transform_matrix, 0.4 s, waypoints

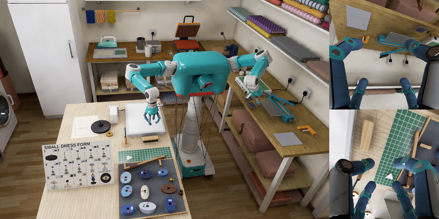R 460 -460 247, 0 1 -100, 88 -48 -1, 43, tips 0 -28 123, 29 0 123, 0 28 123, -29 0 123. L 475 259 375, -23 59 -77, -48 -76 -44, 84, tips 0 48 123, 49 0 123, 0 -49 123, -49 0 123. Base. Camera 1673 -656 1257, -78 18 -60, 19 98 4
right matrix: 0.482 0.876 -0.003 0.460 0.876 -0.482 0.009 -0.460 0.006 -0.007 -1.000 0.247; gripper: 0.043; thumb: 0.000 -0.028 0.123; index: 0.029 0.000 0.123; middle: 0.000 0.028 0.123; ring: -0.029 0.000 0.123
left matrix: 0.848 -0.479 -0.227 0.475 -0.269 -0.758 0.594 0.259 -0.457 -0.443 -0.772 0.375; gripper: 0.084; thumb: 0.000 0.048 0.123; index: 0.049 0.000 0.123; middle: 0.000 -0.049 0.123; ring: -0.049 0.000 0.123
base: 0.000 0.000 0.000

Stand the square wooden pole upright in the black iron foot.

right matrix: 0.482 0.876 -0.002 0.460 0.876 -0.482 0.008 -0.459 0.006 -0.006 -1.000 0.247; index: 0.028 0.000 0.123; ring: -0.028 0.000 0.123
left matrix: 0.849 -0.478 -0.226 0.474 -0.269 -0.758 0.594 0.260 -0.456 -0.443 -0.772 0.375; gripper: 0.085; index: 0.050 0.000 0.123; middle: 0.000 -0.050 0.123
base: 0.094 0.001 -0.046
